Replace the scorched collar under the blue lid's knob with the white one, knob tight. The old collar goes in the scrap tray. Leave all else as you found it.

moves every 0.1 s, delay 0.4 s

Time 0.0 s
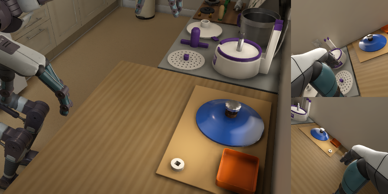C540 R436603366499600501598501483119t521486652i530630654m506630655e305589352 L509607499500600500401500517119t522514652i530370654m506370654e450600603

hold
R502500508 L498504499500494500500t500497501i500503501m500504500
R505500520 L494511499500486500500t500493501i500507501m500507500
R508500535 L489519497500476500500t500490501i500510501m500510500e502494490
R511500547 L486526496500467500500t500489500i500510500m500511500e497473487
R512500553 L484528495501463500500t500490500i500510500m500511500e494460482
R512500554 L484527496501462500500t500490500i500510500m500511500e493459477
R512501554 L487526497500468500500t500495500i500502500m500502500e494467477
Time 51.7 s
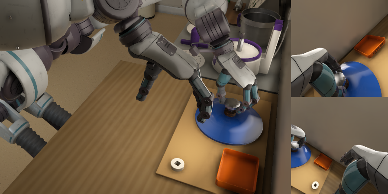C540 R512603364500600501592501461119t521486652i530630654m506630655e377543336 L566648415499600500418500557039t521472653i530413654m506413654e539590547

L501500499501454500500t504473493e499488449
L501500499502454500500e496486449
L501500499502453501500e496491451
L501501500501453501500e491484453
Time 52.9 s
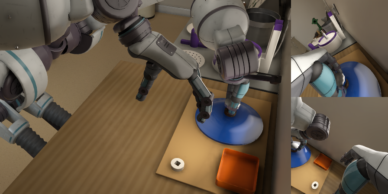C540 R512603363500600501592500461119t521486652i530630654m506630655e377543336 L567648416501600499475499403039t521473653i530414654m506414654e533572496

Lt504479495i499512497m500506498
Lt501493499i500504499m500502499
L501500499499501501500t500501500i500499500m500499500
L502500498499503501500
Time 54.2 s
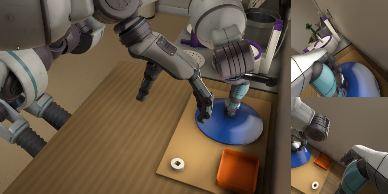C540 R512603363500600501592501462119t521486652i530630654m506630655e377543336 L567648415500600500450500413051t520478653i530407655m506407655e532570498

L500501501499553500500
L500501502499551500500
L498499501499548501500e501525550
L498500501498544501500e499522541
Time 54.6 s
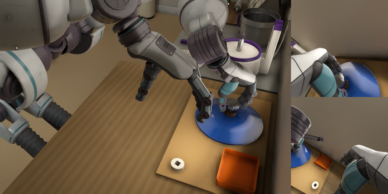C540 R511603363500600501592500462119t521486652i530630654m506630655e377543336 L566648414500600501403500475056t521480653i530405655m506403655e536574518

L500501501498541501500
L501501502499539501500
L501501501499538501500e501521517
L500500501499537502500
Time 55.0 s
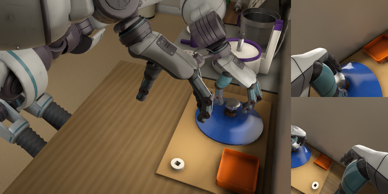C540 R512603364500600501592500462119t521486652i530630654m506630655e377543336 L566648415500600502412500547056t521480653i530405655m506404654e540588540

L500500501499536502500
L501501501499536501500
L501501501499537501500e507522490
L500501501500538502500
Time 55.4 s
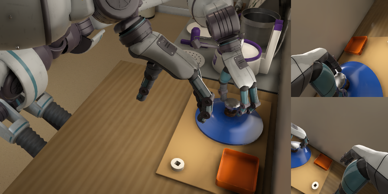C540 R512603364500600501592501462119t521486652i530630654m506630655e377543336 L566648415501600502447499585056t521480653i530404655m506404654e540597551

L500500500501540502500
L501500500501542501500e510517465
L501501500501544501500
L500501500501540502500
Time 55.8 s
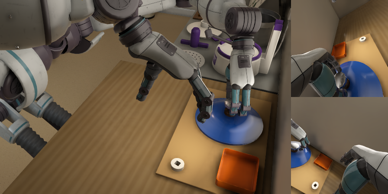C540 R512603364500600501592501462119t521486652i530630654m506630655e377542336 L566648416502600500499500600056t521480653i530404655m506404654e542606551

L499501500501524502500e504504473
L500500500501509501500
hold
hold
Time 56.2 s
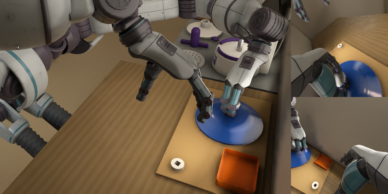C540 R512603364500600501592501461119t521486652i530630654m506630655e377543336 L566648416502600500564499577056t521480653i530404655m506404654e546614537

hold
hold
L498500500t500496500i500504500m500504500
L496500501t500495500i500505500m500505500
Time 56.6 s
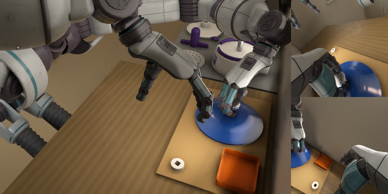C540 R512603364500600501592501461119t521486652i530630654m506630655e377543336 L566648416501600500574500567056t521480653i530404655m506404654e547615530

Li500505500m500505500
Lt500496500i500505500m500505500
Lt500496500i500505500m500505500
Lt500501500i500505500m500505500
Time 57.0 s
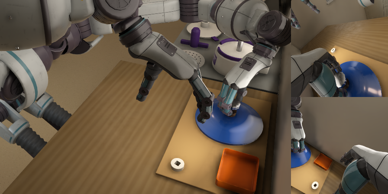C540 R512603363500600501592501461119t521486652i530630654m506630655e377543336 L566648416500600500574500567052t522479653i530406655m506406654e547615530

Lt499500500i500501500m499500500
Lt500490499i499506499m500502499
Lt501478496i499512497m500505498
Lt502472493i499517495m500508497
Lm500508497
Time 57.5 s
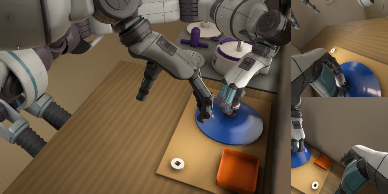C540 R512603363500600501592501461119t521486652i530630654m506630655e377543336 L565648416500600500574500567043t522476653i530412655m506412655e547615531

L500500499500499500500t502473493i500519495m500511497
L500500499500498500500
L500500500500496500500
L500500500500489500500
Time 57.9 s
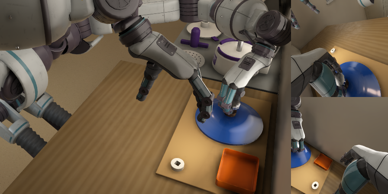C540 R512603364500600501592501462119t521486652i530630654m506630655e377543336 L565648416500600500574500567039t521473653i530413654m505413654e547615531

L500500499500481500500e497495519
L500500499499473500500
L500500499499465500500e493490533
L500500500499461500500
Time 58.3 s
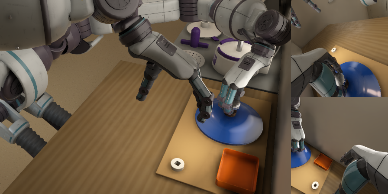C540 R512603363500600501592501461119t521486652i530630654m506630655e377543336 L565648416500600501571499571039t521473653i531414654m505413654e547615532

L500500499499460500500e490479530
L500500499499462500500
L500500500499465500500
L500500500499467500500
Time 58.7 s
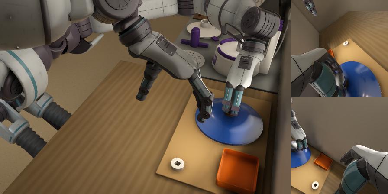C540 R512603364500600501592501462119t521486652i530630654m506630655e377543336 L565648416500600501533499594039t521473653i531414654m505413654e545612542

L500500499499469499500e494478503
L500500500500470499500
L500500500500471500500
L500500500500471500500e498482489
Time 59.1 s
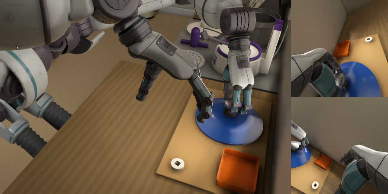C540 R512603363500600501592501461119t521486652i530630654m506630655e377543336 L565648415499600501478499598039t521473653i531414654m505413654e541603552

L500500500500470500500
L500500500500468500500e499480479
L500500500501466500500
L500501500501464500500
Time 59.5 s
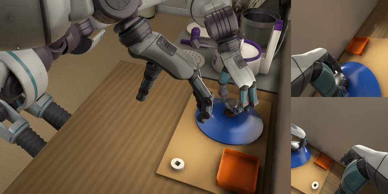C540 R512603363500600501592501461119t521486652i530630654m506630655e377543336 L565648415499600500438500579039t521473653i531414655m505413654e540595552

L500501500501461500500e506498464
L500501500501458500500
L500501500501457500500
L500501500502455500500e498485450
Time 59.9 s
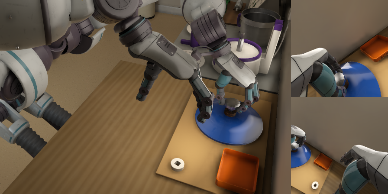C540 R512603363500600501592501461119t521486652i530630654m506630655e377543336 L566648415499600499408499540039t521473653i531414655m505413654e539587544

L500501500502454500500e496485449
L499501500502453501500e496492451
L499501500502453501500e491486452
L499501500502453501500e484475453
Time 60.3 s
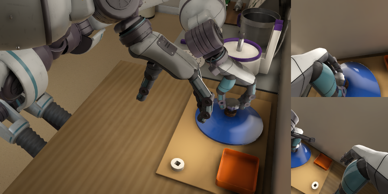C540 R512603364500600501592501461119t521486652i530630654m506630655e377543336 L566648415500600498402499479039t521473653i531414655m505413654e541586528

L499501500501454501500e486481459
L499501500501459501500
L499501500501466501500e498505478
L499501500501480501500
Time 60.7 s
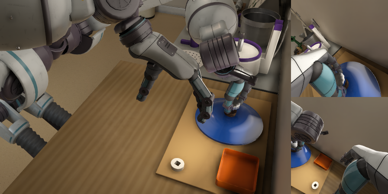C540 R512603364499600501592501461119t521486652i530630654m506630655e377543336 L567648415500600499439499421039t521473653i531414655m505413654e538580508

Lt504473493i498518495m502510497
hold
hold
Lt502479496i499514497m500508498
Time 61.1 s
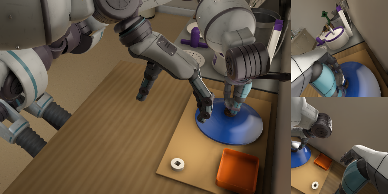C540 R512603364500600501592501462119t521486652i530630654m506630655e377543336 L567648416501600499491499400039t520473653i531414655m505413654e534576495

Lt500493499i500505499m500503499
L500501499500501501500t499500500i501500500m499500500
L501500498500503500500t500501500i500499500m500499500
L502500498500509500500m500499500
L501500499500516500500t500501500i499500500
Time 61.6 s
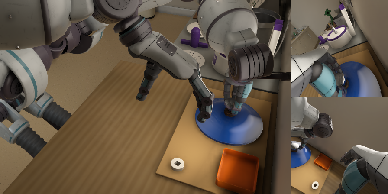C540 R512603364500600501592501462119t521486652i530630654m506630655e377543336 L567648416500600500493500400039t522473653i530414655m506413654e534576494

L500500499500524500500t500503500i500498500m501498500e498491512
L499500499500532500500t500507500i500493500m501494500
L499499499500541500500t500506500m501492499
L499499500500548500500t500503500m500495500e501491539
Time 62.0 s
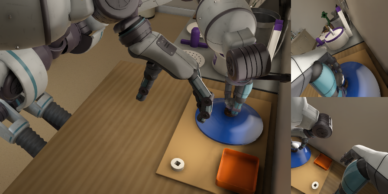C540 R512603363500600501592501462119t521486652i530630654m506630655e377543336 L567648415500600500483500401043t521474653i531412655m505410655e534576494

L499500500499553500500i499498500m500499500
L498500500499555500500e511517558
L499500501499554500500e516537563
L500500501499553500500
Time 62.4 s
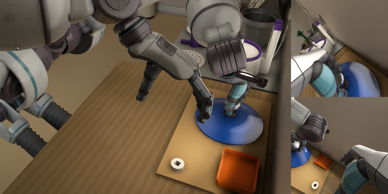C540 R512603363500600501592501461119t521486652i530630654m506630655e377543336 L567648415499600500435500424055t521480653i531405655m506404654e534573502

L500500501499551500500
L499499501498548500500e500522550
L499500502498544501500
L499499502498541501500
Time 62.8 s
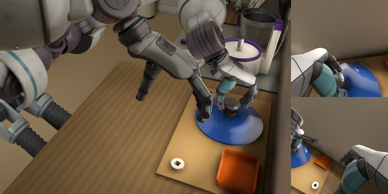C540 R512603364500600501592500462119t521486652i530630654m506630655e377543336 L566648414500600501401500485056t521480653i530404655m506404655e538579524

L501501501499539501500e500521525
L501501501499537501500
L501500501499537501500
L500500501499537502500
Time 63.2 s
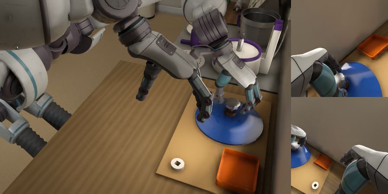C540 R512603364500600501592500462119t521486652i530630654m506630655e377543336 L566648415501600502420499560056t521480653i530404655m506404655e539589544

L501500501499536502500e506523497
L501501500499536501500
L501500500500538501500
L501501501501541502500e510522473
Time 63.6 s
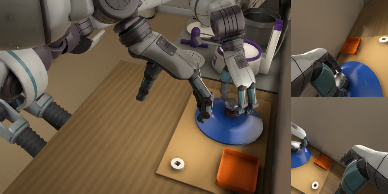C540 R512603363500600501592500462119t521486652i530630654m506630655e377543336 L566648415501600501466499594056t521480653i530404655m506404655e540598552

L501501501501542502500
L500500500500543501500e509514461
L500500500500540501500
L500500500501524501500
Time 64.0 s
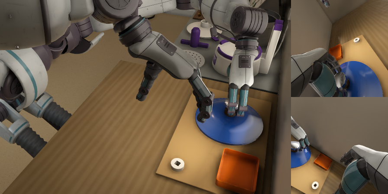C540 R512603364500600501592500461119t521486652i530630654m506630655e377543336 L566648416502600500521499598056t521480653i530404655m506404655e543608548

L499500499502508501500
hold
L500500501
hold
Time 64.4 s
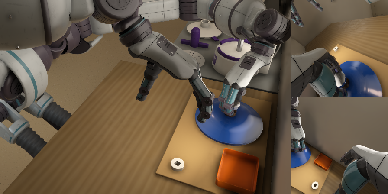C540 R512603363500600501592501461119t521486652i530630654m506630655e377543336 L566648416501600499569500573056t521480653i530404655m506404655e547615534

Lt500499500i500501500m500501500
L499500500t500496500i500505500m500504500
L498499501t500494500i500506500m500505500
L498499501i500506500m500505500
